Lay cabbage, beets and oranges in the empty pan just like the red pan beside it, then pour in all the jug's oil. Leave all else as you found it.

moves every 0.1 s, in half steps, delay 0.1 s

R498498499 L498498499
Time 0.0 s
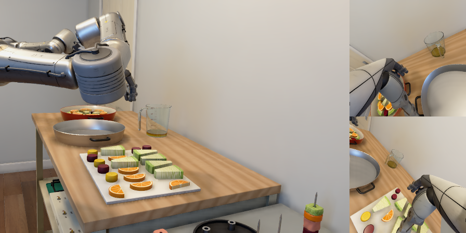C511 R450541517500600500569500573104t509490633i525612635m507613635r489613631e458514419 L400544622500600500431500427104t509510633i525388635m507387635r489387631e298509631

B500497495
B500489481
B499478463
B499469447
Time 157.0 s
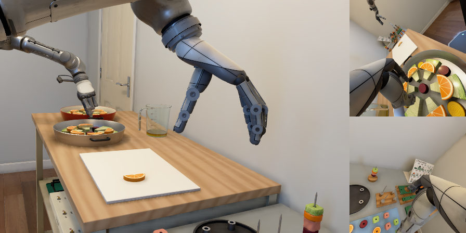C511 R517530375500600500596500473104t509490633i525612635m507613635r489613631e422501334 L410571594522597513451500587025t514478634i516420636m507453578r489456570e306494615

L551498397499502498500r500500501e572516506
L551500397e579516502
L553498397498502499500e586520498
L553498397
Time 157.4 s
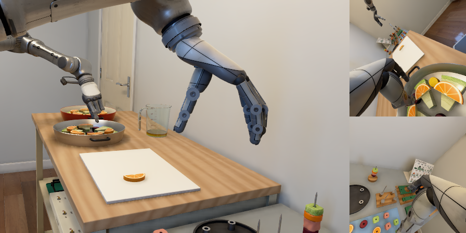C511 R517530375500600500596500473104t509490633i525612635m507613635r489613631e422501334 L421571573522597513452499588025t514478634i516420636m507453580r490456571e321497616

L552498399499502498500
L551500397
L551498397499502498500
L554498399
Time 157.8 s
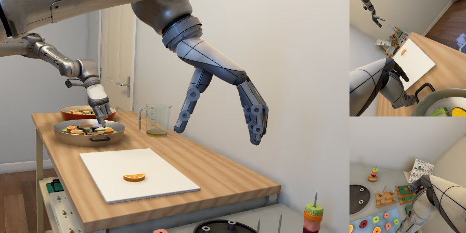C511 R517530375500600500596500473104t509490633i525612635m507613635r489613631e422502334 L433571552522597512453500588025t514478634i516420636m507453580r490456571e339502615

L554498399499502498500
L552498399
L552498399
L552498399499502498500e599520443
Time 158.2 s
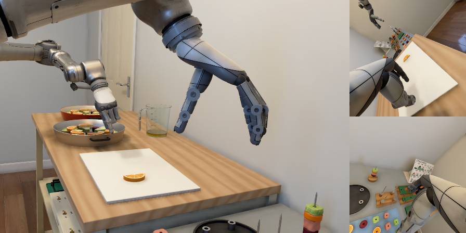C511 R517530375500600500596500473104t509490633i525612635m507613635r489613631e422502334 L446571528522597512454500589025t514478634i516420636m507453580r490456571e365510605

L552498399
L552498399
L552500399
L552498399499502498500
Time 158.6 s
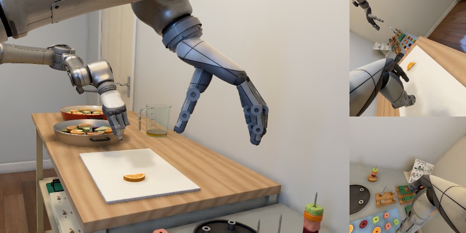C511 R517530375500600500596500473104t509490633i525612635m507613635r489613631e422502334 L456571509523597512455500589025t514478634i516420636m507453580r490456571e380512595

L554498399
L554500401
L550508408499502498500
L543518418e549512421
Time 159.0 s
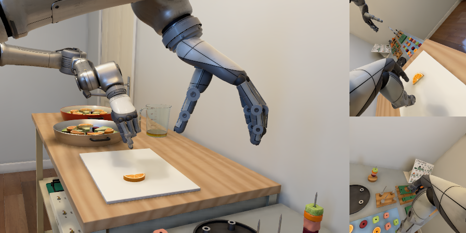C511 R517530375500600500596500473104t509490633i525612635m507613635r489613631e422502334 L469571486523597512456500590025t514478634i516420636m507453580r490456571e399516574

L530528440e535518437
L516532467
L507528488
hold
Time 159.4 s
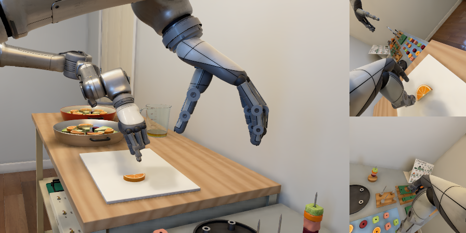C511 R517530375500600500596500473104t509490633i525612635m507613635r489613631e422501334 L474576475523597512457499590025t514478634i516420636m507453580r490456571e403518565

hold
hold
hold
hold
